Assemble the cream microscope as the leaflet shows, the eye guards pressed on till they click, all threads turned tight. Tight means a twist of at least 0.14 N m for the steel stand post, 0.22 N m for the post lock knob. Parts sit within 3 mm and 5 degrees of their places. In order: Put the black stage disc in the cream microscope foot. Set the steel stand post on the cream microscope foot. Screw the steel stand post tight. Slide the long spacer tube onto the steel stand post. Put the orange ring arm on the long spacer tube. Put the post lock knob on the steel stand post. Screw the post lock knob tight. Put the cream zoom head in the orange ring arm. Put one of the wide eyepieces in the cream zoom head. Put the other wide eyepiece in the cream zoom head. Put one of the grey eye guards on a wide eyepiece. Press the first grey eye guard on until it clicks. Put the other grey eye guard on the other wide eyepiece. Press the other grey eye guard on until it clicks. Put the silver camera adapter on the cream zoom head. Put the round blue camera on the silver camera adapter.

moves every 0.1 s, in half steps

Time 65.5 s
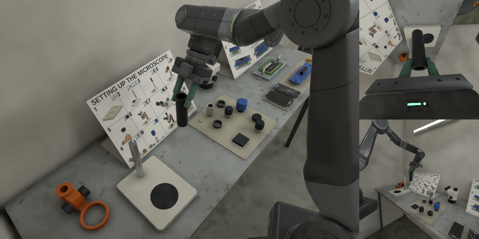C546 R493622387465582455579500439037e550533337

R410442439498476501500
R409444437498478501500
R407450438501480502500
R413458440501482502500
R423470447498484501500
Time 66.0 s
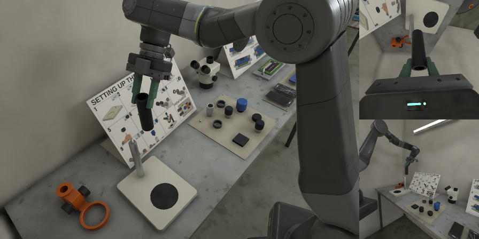C546 R467609370476582449590500457037e539534331

R441488460498490501500
R461504474501494502500
R482512485501496502500
R495516493
R501510497
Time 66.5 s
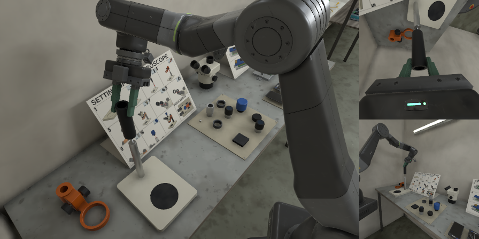C546 R457610364479582447593500462037e533537330

R502502499
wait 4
R503496497
hold
R504498499
hold
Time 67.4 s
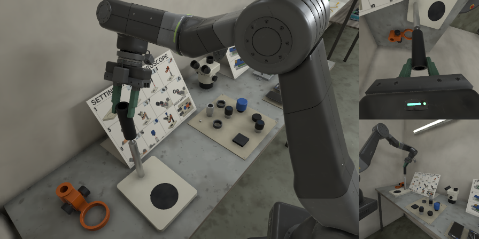C546 R458610364479582447593500462037e533537330

hold
R501510497
R501524497
R501528497
R503524497
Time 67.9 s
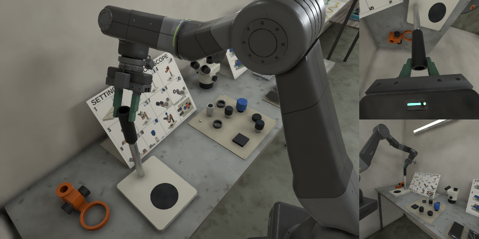C546 R457615364479582447593500462037e532538330

R503516497
R501512497500500500500
R501512497
R502512499
hold
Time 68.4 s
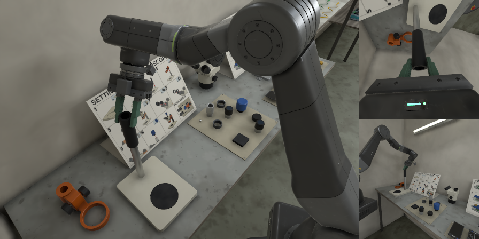C546 R458620364479582447593500462037e531539331

hold
hold
R501522497
R501550497
R501564497
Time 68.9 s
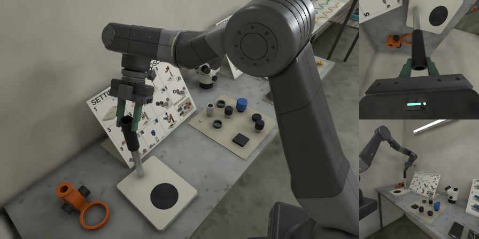C546 R458626364479582447593500462037e530540332

R502564499
R504566499
R501568497
R501568497
R501566497
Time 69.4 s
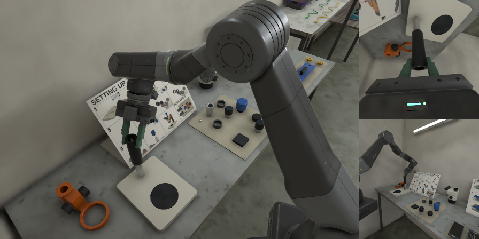C546 R457645364479582447593500462037e524546337

R504566499
R504566499
R501558497
R501548497
R503534497
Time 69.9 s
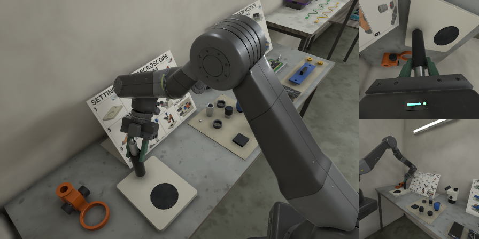C546 R457662364479582447593500462037e518553341

R504524499
R504510499
R501502497
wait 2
R501500497500500500517
hold
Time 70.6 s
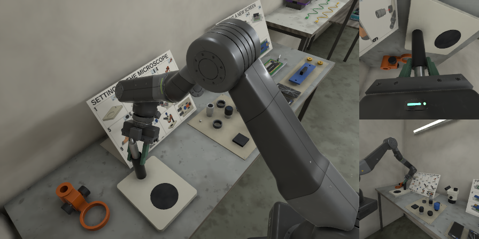C546 R457666364479582447593500462037e517555342

hold
hold
hold
hold
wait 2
R506480511
